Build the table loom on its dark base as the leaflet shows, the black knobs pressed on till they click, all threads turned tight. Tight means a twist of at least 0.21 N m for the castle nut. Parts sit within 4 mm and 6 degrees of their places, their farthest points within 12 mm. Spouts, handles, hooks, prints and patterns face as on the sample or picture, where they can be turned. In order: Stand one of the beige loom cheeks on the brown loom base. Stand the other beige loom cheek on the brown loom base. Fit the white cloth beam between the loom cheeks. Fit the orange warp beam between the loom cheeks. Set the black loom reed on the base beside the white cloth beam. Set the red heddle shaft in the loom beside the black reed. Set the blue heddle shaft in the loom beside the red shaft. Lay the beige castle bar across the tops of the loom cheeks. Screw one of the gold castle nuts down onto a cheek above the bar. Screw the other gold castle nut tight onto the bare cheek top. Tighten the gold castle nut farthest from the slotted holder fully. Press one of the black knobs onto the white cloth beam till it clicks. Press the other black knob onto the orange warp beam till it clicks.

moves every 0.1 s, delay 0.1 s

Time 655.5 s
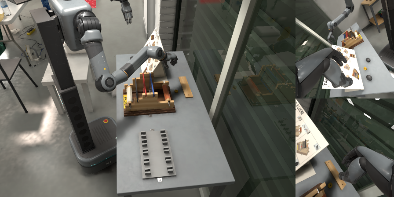C545 R540723546515598517580478556026t517525623i525568624m506568624r487540567e447692463 L464699662511599498461506592052t517488624i527419625m506419625r487460566e366643673

R517517528501509511500e543488512
R522516522499513510500e545483513 L500500500
R527513513497515508500e545478514
R532508504497517506500e541476513
R535502496497518503500e534476511
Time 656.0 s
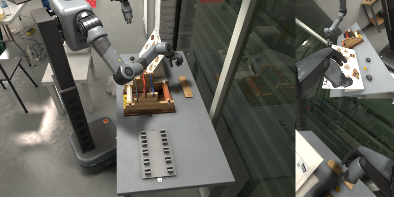C545 R551732557500599513593495536026t517525623i525568624m506568624r487540567e470684470 L464699662511599498461506592052t517488624i527419625m506419625r487460566e366643673

R534497491497517500500e527478509
R528495490498513499500e519482506
R518496492499509499500e511488503
R507498496
hold
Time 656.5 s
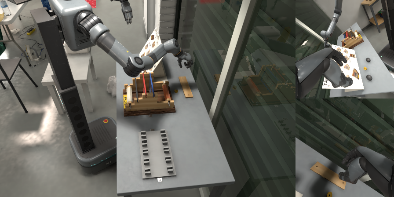C545 R566731553502600509599497512026t517525623i525568624m506568624r487540567e484674475 L465699662511599498461506592052t517488624i527419625m506419625r487460566e366643673

hold
hold
R503514501t500498500i500502500m500502500
R507528502t500492500i501508500m500508500
R511537504t500487500i501513500m500513500
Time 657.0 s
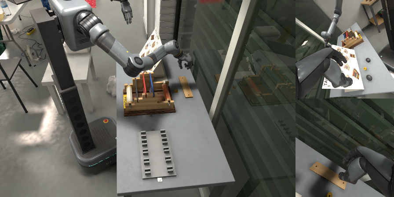C545 R567735553502600509599497512028t517524623i526569624m506569624r487540567e484675476 L464698662511599498461506592052t517488624i527419625m506419625r487460566e366643673

R513540505t500484500i502516500m500516500
R510541504t500483500i502517500m500516500
R507539503m500511500
R505537502
R503532501e498508519
